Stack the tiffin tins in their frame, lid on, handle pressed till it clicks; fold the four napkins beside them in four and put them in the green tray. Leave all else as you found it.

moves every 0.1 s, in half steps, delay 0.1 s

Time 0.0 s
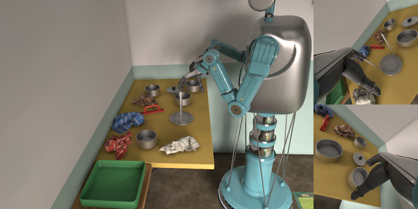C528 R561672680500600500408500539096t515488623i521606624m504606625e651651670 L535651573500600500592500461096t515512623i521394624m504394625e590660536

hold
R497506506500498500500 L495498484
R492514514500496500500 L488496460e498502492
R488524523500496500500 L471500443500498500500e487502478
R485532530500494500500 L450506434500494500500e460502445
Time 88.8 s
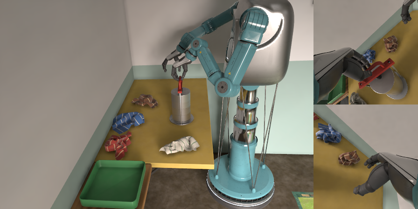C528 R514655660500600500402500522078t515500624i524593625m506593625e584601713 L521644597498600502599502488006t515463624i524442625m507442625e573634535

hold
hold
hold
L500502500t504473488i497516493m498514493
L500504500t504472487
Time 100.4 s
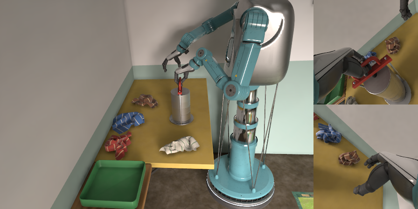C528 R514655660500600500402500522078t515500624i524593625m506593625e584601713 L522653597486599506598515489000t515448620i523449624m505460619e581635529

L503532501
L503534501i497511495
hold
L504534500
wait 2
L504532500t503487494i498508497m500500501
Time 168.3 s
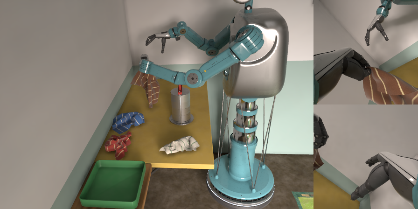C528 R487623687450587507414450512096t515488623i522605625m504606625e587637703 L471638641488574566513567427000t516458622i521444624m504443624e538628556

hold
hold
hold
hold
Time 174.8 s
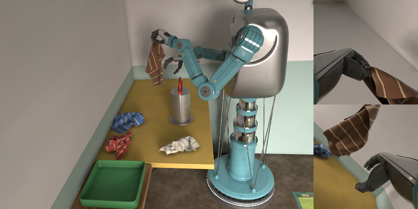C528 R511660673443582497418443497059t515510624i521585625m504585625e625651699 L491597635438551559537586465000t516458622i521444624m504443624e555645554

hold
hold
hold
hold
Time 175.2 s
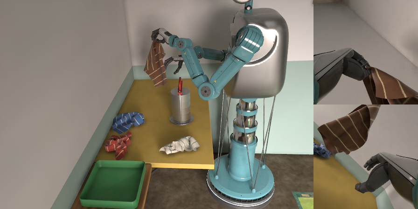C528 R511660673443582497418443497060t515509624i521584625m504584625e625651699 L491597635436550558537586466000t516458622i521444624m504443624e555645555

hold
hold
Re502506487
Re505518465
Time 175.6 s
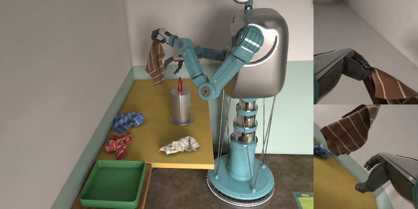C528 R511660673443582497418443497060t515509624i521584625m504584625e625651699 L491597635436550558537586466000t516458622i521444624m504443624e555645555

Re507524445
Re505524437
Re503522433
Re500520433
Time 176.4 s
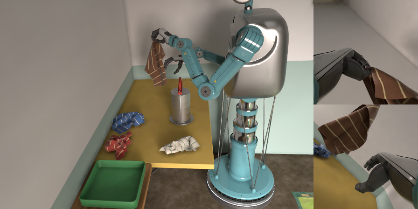C528 R511660673443582497418443497060t515509624i521584625m504584625e626658680 L491597635436550558537586466000t516458622i521444624m504443624e555645555

hold
hold
hold
hold
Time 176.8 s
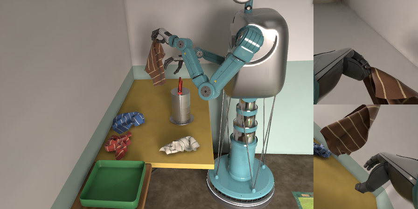C528 R511660673443582498418443497060t515509624i521584625m504584625e626658680 L491597635436550558537586465000t516458622i521444624m504443624e555645555

hold
hold
hold
hold
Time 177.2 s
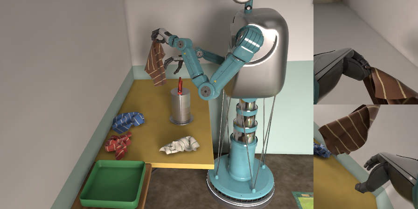C528 R511660673443582498418443497060t515509624i521584625m504584625e626658680 L491597635436550558537586465000t516458622i521444624m504443624e555645555

hold
hold
hold
hold
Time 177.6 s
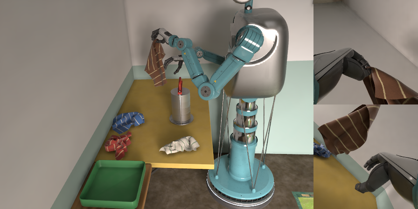C528 R511660673443582498418443497060t515509624i521584625m504584625e626658680 L491597635436550558537586465000t516458622i521444624m504443624e555645555

hold
hold
hold
hold
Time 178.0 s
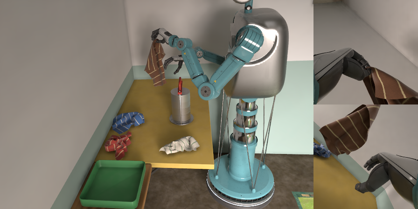C528 R511660673443582498418443497060t515509624i521584625m504584625e626658680 L491597635436550558537586465000t516458622i521444624m504443624e555645555

hold
hold
hold
hold
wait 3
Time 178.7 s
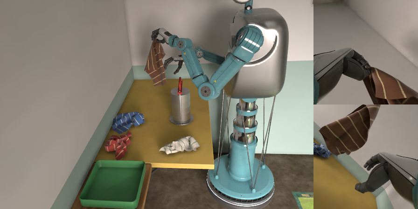C528 R511660673443582498418443497060t515509624i521584625m504584625e626658680 L491597635436550558537586465000t516458622i521444624m504443624e555645555

hold
hold
hold
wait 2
B495495497
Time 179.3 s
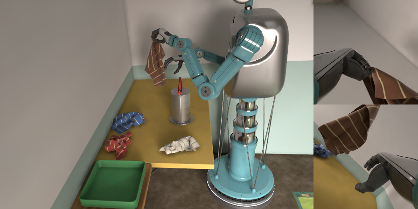C528 R511660673443582498418443497060t515509624i521584625m504584625e626658680 L491597635436550558537586465000t516458622i521444624m504443624e555645555

B486484491
B476472485
B469463481
B466460480
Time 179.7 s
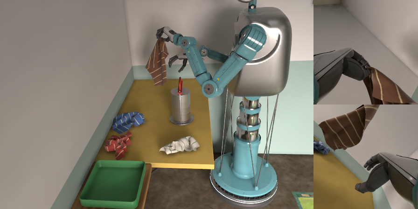C528 R523660684443582500418443500060t515509624i521584625m504584625e635658685 L501597646439550561536586464000t516458622i521444624m504443624e561645561

B467461480
B471467483
B479476488
B490488494
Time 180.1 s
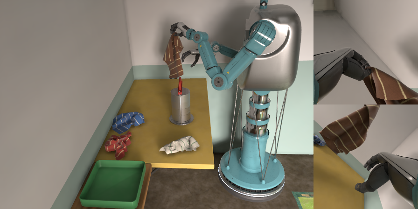C528 R546660702443582502418443504060t515509624i521584625m504584625e659658697 L522597666442550564533586462000t516458622i521444624m504443624e577645578

hold
hold
hold
hold
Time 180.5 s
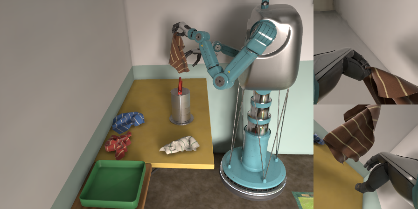C528 R547660703443582503418443505060t515509624i521584625m504584625e663658699 L523597667442551564534586462000t516458622i521444624m504443624e580646581

hold
hold
hold
R500500500
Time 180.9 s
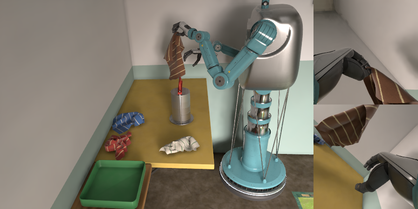C528 R547660703443582503418443505060t515509624i521584625m504584625e663658699 L523597667442550564533586462000t516458622i521444624m504443624e580645581

hold
hold
hold
hold
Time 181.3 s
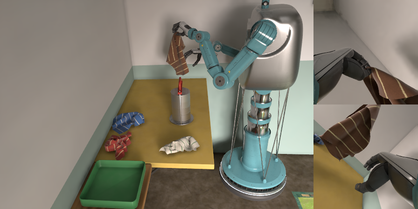C528 R547660704443582503418443505060t515509624i521584625m504584625e663658699 L523597668442550564533586462000t516458622i521444624m504443624e580645581

hold
hold
hold
hold
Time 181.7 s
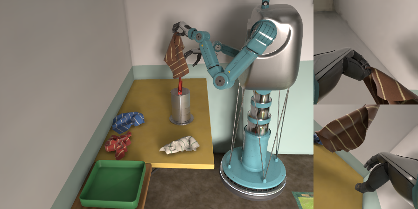C528 R547660704443582503418443505060t515509624i521584625m504584625e663658699 L523597668442550564533586462000t516458622i521444624m504443624e580645581

hold
hold
hold
hold
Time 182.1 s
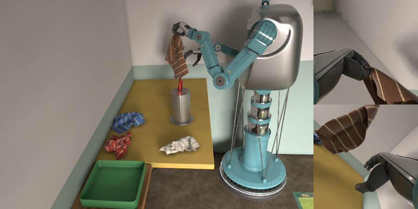C528 R547660704443582503418443505060t515509624i521584625m504584625e663658699 L523597668442550564533586462000t516458622i521444624m504443624e580645581

hold
hold
hold
hold
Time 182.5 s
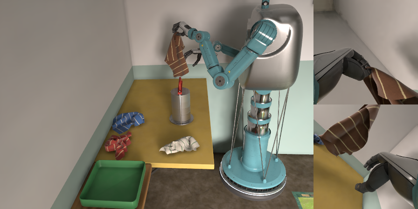C528 R547660704443582503418443505060t515509624i521584625m504584625e663658699 L523597668442550564533586462000t516458622i521444624m504443624e580645581

hold
hold
hold
hold
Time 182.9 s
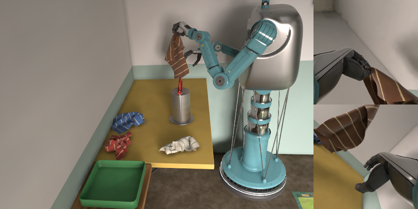C528 R547660704443582503418443505060t515509624i521584625m504584625e663658699 L523597668442550564533586462000t516458622i521444624m504443624e580645581

hold
hold
hold
hold
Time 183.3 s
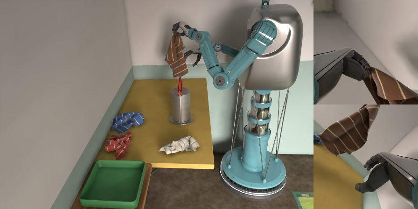C528 R547660704443582503418443505060t515509624i521584625m504584625e663658699 L523597668442550564533586462000t516458622i521444624m504443624e580645581

hold
hold
hold
hold
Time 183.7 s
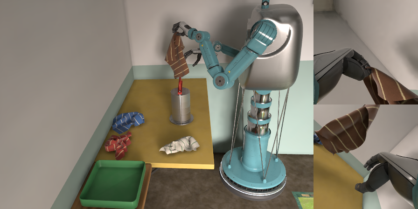C528 R547660704443582503418443505060t515509624i521584625m504584625e663658699 L523597668442550564533586462000t516458622i521444624m504443624e580645581

hold
hold
hold
hold
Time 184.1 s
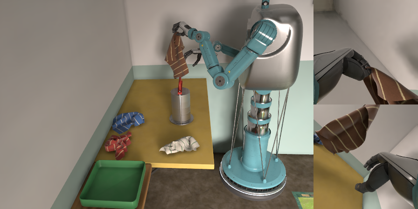C528 R547660704443582503418443505060t515509624i521584625m504584625e663658699 L523597668442550564533586462000t516458622i521444624m504443624e580645581

hold
hold
hold
hold
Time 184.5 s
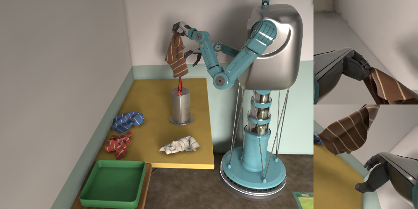C528 R547660704443582503418443505060t515509624i521584625m504584625e663658699 L523597668442550564533586462000t516458622i521444624m504443624e580645581

hold
hold
hold
hold
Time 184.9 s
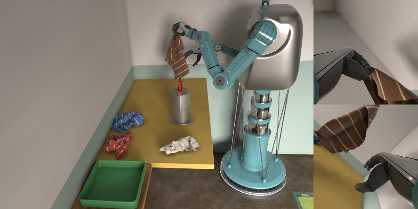C528 R547660704443582503418443505060t515509624i521584625m504584625e663658699 L523597668442550564533586462000t516458622i521444624m504443624e580645581

hold
hold
hold
hold
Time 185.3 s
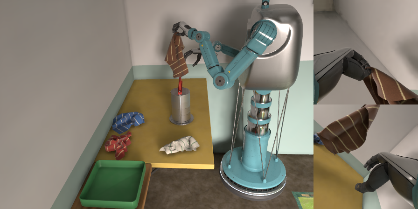C528 R547660704443582503418443505060t515509624i521584625m504584625e663658699 L523597668442550564533586462000t516458622i521444624m504443624e580645581

hold
hold
hold
hold
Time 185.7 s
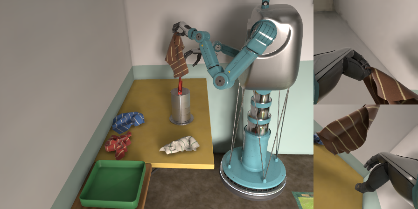C528 R547660704443582503418443505060t515509624i521584625m504584625e663658699 L523597668442550564533586462000t516458622i521444624m504443624e580645581

hold
hold
hold
hold
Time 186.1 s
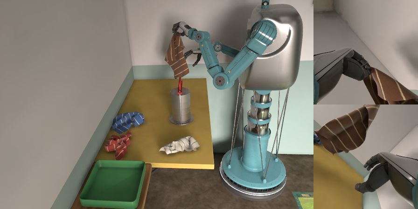C528 R547660704443582503418443505060t515509624i521584625m504584625e663658699 L523597668442550564533586462000t516458622i521444624m504443624e580645581

hold
hold
hold
hold
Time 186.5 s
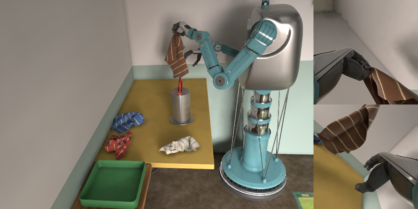C528 R547660704443582503418443505060t515509624i521584625m504584625e663658699 L523597668442550564533586462000t516458622i521444624m504443624e580645581

hold
hold
hold
hold
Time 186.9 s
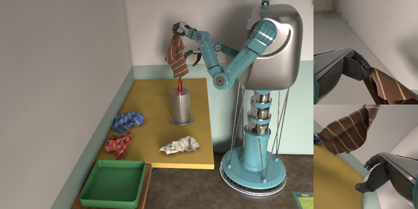C528 R547660704443582503418443505060t515509624i521584625m504584625e663658699 L523597668442550564533586462000t516458622i521444624m504443624e580645581

hold
hold
hold
hold
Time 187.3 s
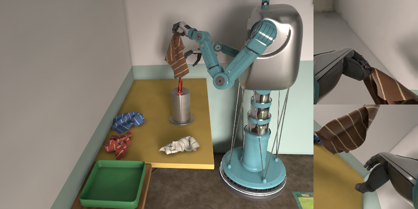C528 R547660704443582503418443505060t515509624i521584625m504584625e663658699 L523597668442550564533586462000t516458622i521444624m504443624e580645581

hold
hold
hold
hold
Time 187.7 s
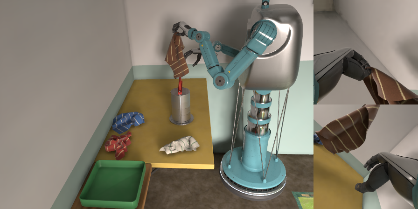C528 R547660704443582503418443505060t515509624i521584625m504584625e663658699 L523597668442550564533586462000t516458622i521444624m504443624e580645581

hold
hold
hold
hold
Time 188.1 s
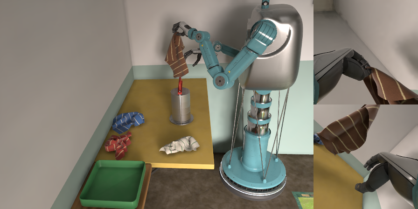C528 R547660704443582503418443505060t515509624i521584625m504584625e663658699 L523597668442550564533586462000t516458622i521444624m504443624e580645581

hold
hold
hold
hold
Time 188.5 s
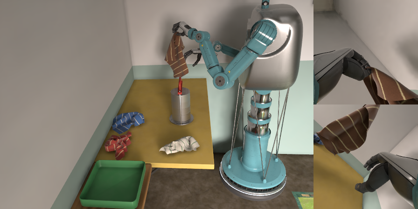C528 R547660704443582503418443505060t515509624i521584625m504584625e663658699 L523597668442550564533586462000t516458622i521444624m504443624e580645581

hold
hold
hold
hold
hold
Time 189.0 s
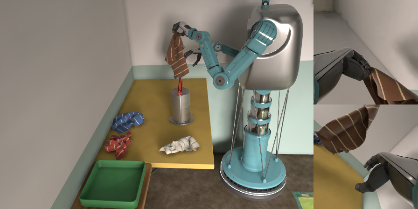C528 R547660704443582503418443505060t515509624i521584625m504584625e663658699 L523597668442550564533586462000t516458622i521444624m504443624e580645581

hold
hold
hold
hold
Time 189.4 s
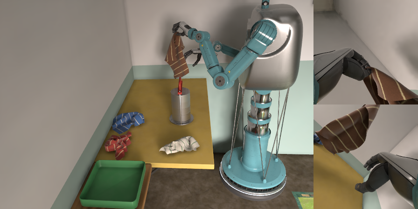C528 R547660704443582503418443505060t515509624i521584625m504584625e663658699 L523597668442550564533586462000t516458622i521444624m504443624e580645581

hold
hold
hold
hold
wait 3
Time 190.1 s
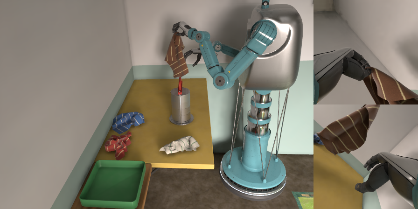C528 R547660704443582503418443505060t515509624i521584625m504584625e663658699 L523597668442550564533586462000t516458622i521444624m504443624e580645581

hold
hold
hold
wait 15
R498504497492502502500e502500503 L500500500500496500500
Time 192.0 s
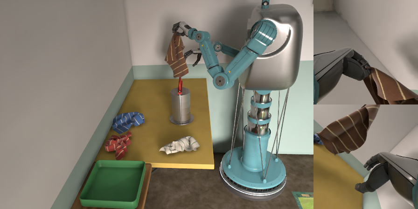C528 R547660704443582503418443505060t515509624i521584625m504584625e663658699 L523597668442550564533586462000t516458622i521444624m504443624e580645581

R496508493483506503500t500501500i500499500e505498504 L497500499500490500500e505502509
R494512490477508504500m500499500e506500499 L497500499500484500500e502500508
R492514486472510507500m499500500e507502491 L497498499500482500500e502498511
R493516483470510508500t500505500i500497500m500498500e506502487 L497500499500482500500e501498513
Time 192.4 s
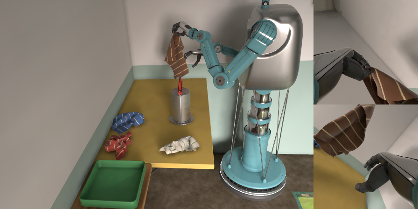C528 R546662702441581497420442514059t515510624i521584625m504584625e663658699 L523597667438550560536586464000t516458622i521444624m504443624e580646582

R493516483469510507500t500502500i500498500e504502484 L496500498500480500500e500498512
R491516485469510507500t500504500i500497500e501504483 L496500498500480500500e497496511
R491516485469510507500t500500501i501500500m500500501e502504480 L496500500500480500500e494494510
R491516485469510507500m500499500e502504471 L496500500500480500500e493492511
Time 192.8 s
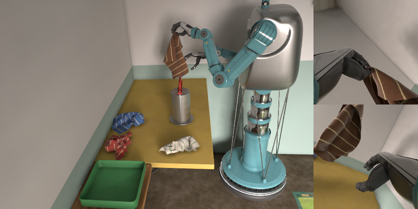C528 R544665698436575483425443533054t515513624i521582625m504582625e664658696 L522597667430550551541586470000t516458622i521444624m504443624e580645585

R493516483468510509500i500499500m499500500 L497498499500480500500e490490511
R493518483468510509500i500499500m500498500 L497500499500482500500e487488510
R491518485469510507500t500500499i499500500m500499500 L495500499500482500500e485486509
R491516485471512506500t500504499i500498500m500498500 L495500499500480500500e485484509
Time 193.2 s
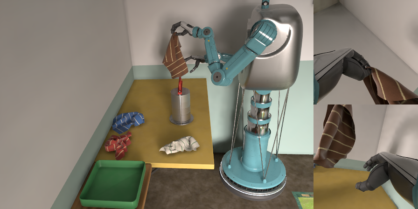C528 R542668694430565471431449551054t515512625i521581625m504582625e664659689 L521597666424550540544586476000t516458622i521444624m504443624e578643587

R493518483469512507500t500501500i500499500 L496500500500480500500e483482510
R493518483469510507500t500503500i500497500m500498500 L497500499500482500500e481482511
R491516485472510507500t500499500i500499500m500499500e494500478 L497500499500482500500e481482511
R494510490482506506500e498500501 L497500499
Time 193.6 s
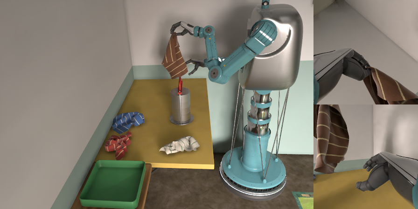C528 R540672690425554463438459567050t515514625i521580625m504580625e663659680 L519597665419550529547587483000t516458622i521444624m504443624e575639589

R498504497494502501500i500501500e503500521
Re503500533
Re504500537
Re504500537
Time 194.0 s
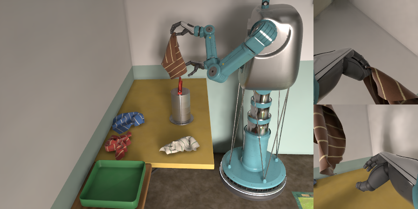C528 R539673689422550461441463572050t515514624i521579625m504580625e663659683 L519597665417550525548586485000t516458622i521444624m504443624e573638590

Re502498538
Re501496541
Re499494545
Re498494548
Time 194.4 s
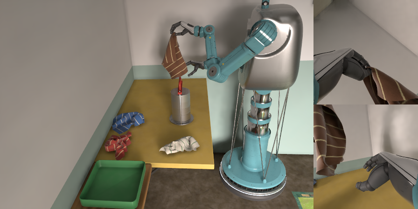C528 R539673689422550462441463572051t515514624i521580625m504580625e663659691 L519597665417550525548586485000t516458622i521444624m504443624e573638590

Re497492553
Re492488558
R499502498496502500500t500501500i500499500e491488547 L498500501500496500500
R496508493484504505500e495500496 L497500499500490500500
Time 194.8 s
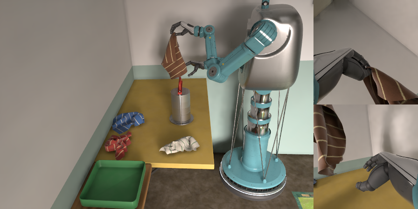C528 R539673689422550461441463572051t515514624i521580625m504580625e662657702 L519597665417550525548586485000t516458622i521444624m504443624e573638590

R494514485474508506500m500499500e499512447 L496500500500484500500
R492516482469510507500 L496498500500482500500e492482521
R492518482469510507500t500501500i500499500 L495500499500480500500e479474515
R492518482469510507500t500505500i500497500m500498500 L495500499500480500500e476472514
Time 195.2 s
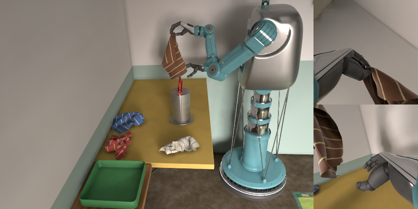C528 R538675686418540458446473580049t515514624i521579625m504579625e662658695 L518597665415550517549586490000t516458622i521444624m504443624e573636594

R493518483474510506500t500501500i500499500m500499500e494502422 L496500500499482498500e483474515
R497510490484506505500e493500469
Re498500520
Re497500550
